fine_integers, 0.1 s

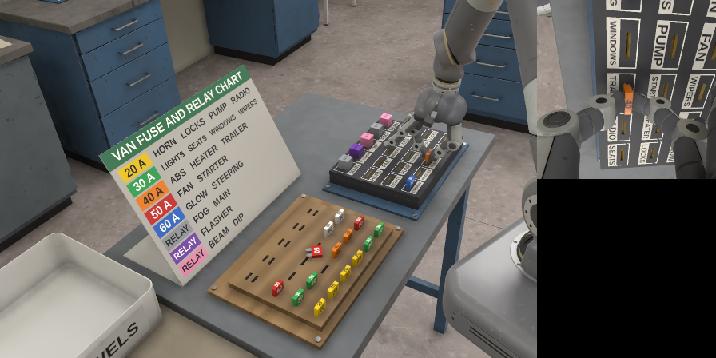R 506 -227 50, 10 3 -99, 94 33 11, 1, tips 0 -12 175, 30 103 173, 0 13 177, -30 95 176. Camera -207 689 799, 69 -43 -58, -58 -81 -9
50621,-22690,4987,17732,25105,1313,129,0,-1177,17480,3034,10317,17327,0,1283,17727,-3034,9482,17647

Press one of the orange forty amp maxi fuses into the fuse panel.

50593,-22639,3397,17744,25127,1303,0,0,1979,15480,3034,10815,16981,0,-3732,14153,-3034,9473,17654
